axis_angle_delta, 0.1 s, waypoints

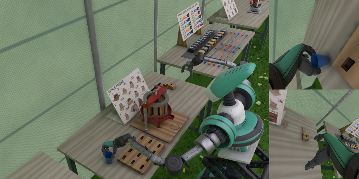R 558 -399 220, 0 0 -100, 91 -42 0, 96, tips 15 -12 123, 24 106 124, 6 106 125, -10 40 66, -22 39 59. L 661 519 46, 11 44 -89, -97 25 0, 53, tips 15 -9 125, 24 -78 126, 6 -76 125, -10 -40 66, -21 -39 60. Base. Camera -153 1270 1309, 50 -65 -57, -81 -58 -4

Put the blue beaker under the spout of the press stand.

right rotation: -0.18 -0.06 -0.98 0.7; gripper: 9.6; thumb: 0.0 0.1 0.1; index: 0.0 0.0 0.0; middle: 0.0 0.0 0.0; ring: 0.0 0.0 0.0; little: 0.0 0.0 0.0
left position: 0.0 0.0 0.0; rotation: -0.57 0.82 -0.02 0.3; gripper: 5.1; thumb: 0.0 -0.2 0.0; index: 0.0 0.2 0.0; middle: 0.1 0.0 0.0; ring: 0.0 0.0 0.0; little: 0.0 0.0 0.0
base: 0.0 0.0 0.0
